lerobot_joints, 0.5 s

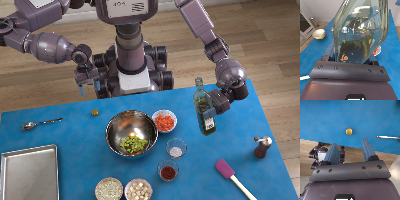R joints 79 76 -70 129 -110 76 -127, 538 -223 163, 35 2 -94, 36 -93 12, 62. L joints 51 33 0 71 -78 74 -79, 760 231 213, 31 -94 -18, -93 -25 -29, 61. Torso joints 230. Camera 1526 -76 1431, -57 7 -82, 15 99 -2
{"right_j1.pos": 78.6, "right_j2.pos": 75.8, "right_j3.pos": -70.1, "right_j4.pos": 129.5, "right_j5.pos": -110.1, "right_j6.pos": 75.6, "right_j7.pos": -127.3, "right_grip.pos": 66, "left_j1.pos": 50.8, "left_j2.pos": 32.9, "left_j3.pos": 0.4, "left_j4.pos": 70.6, "left_j5.pos": -78.1, "left_j6.pos": 74.4, "left_j7.pos": -78.8, "left_grip.pos": 65, "t1.pos": 230.4}

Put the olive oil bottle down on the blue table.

{"right_j1.pos": 78.5, "right_j2.pos": 75.8, "right_j3.pos": -70.2, "right_j4.pos": 129.5, "right_j5.pos": -110.2, "right_j6.pos": 75.5, "right_j7.pos": -127.4, "right_grip.pos": 66, "left_j1.pos": 49.9, "left_j2.pos": 35.7, "left_j3.pos": 3.3, "left_j4.pos": 60.7, "left_j5.pos": -66.2, "left_j6.pos": 93.8, "left_j7.pos": -76.4, "left_grip.pos": 55, "t1.pos": 231.2}
